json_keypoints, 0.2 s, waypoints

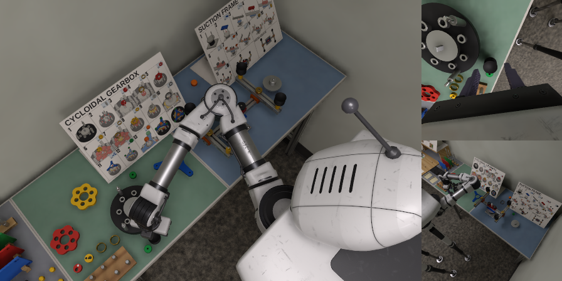R 508 234 98, 0 0 -100, -86 -51 0, 54. Base. Camera 215 292 1227, 31 -33 -89, -70 -71 1
{"arm": {"points": [507.5, 234.7, 217.9, 539.8, 253.3, 97.9, 476.2, 215.2, 97.8]}, "base": [0.0, 0.0, 0.000]}

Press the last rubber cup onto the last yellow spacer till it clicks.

{"arm": {"points": [503.5, 242.3, 193.9, 535.8, 261.5, 74.0, 472.2, 223.4, 73.7]}, "base": [0.0, -0.1, 0.000]}
